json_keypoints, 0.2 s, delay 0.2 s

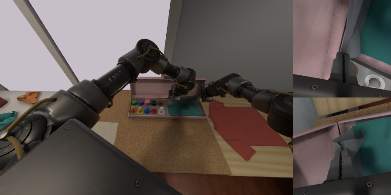R 764 -48 924, 45 24 -86, -75 -42 -51, 2. L 666 130 923, 45 24 -86, -75 -42 -51, 2. Base. Head 30 47. Camera 119 40 1464, 59 34 -73, 50 -87 0
{"right": {"points": [710.8, -77.1, 1027.2, 772.8, -43.5, 929.4, 756.0, -52.8, 918.1]}, "left": {"points": [612.2, 100.8, 1026.4, 657.5, 125.1, 917.4, 674.2, 134.3, 928.7]}, "base": [0.0, 0.0, 0.000], "head": [0.525, 0.819]}

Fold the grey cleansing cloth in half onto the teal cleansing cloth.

{"right": {"points": [693.4, -87.7, 1008.1, 755.6, -53.3, 910.9, 740.6, -61.5, 900.5]}, "left": {"points": [594.5, 91.4, 1006.6, 641.8, 116.8, 898.8, 656.8, 125.0, 909.2]}, "head": [0.524, 0.821]}
